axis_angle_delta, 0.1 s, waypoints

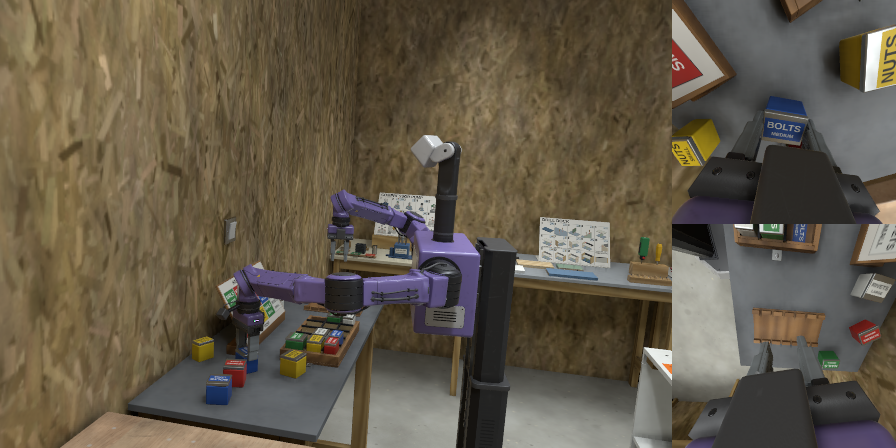R 390 -349 221, 0 0 -100, 99 14 0, 37. L 594 215 54, 0 0 -100, -68 74 0, 55. Base. Camera 232 1721 682, 8 -98 -16, -99 -9 5

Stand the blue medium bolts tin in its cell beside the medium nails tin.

right position: 0.0 0.0 0.0; rotation: -0.88 -0.43 0.19 0.5
left position: 0.0 0.0 3.0; rotation: 0.97 -0.10 -0.23 0.6; gripper: 4.6
base: 0.0 0.0 0.0
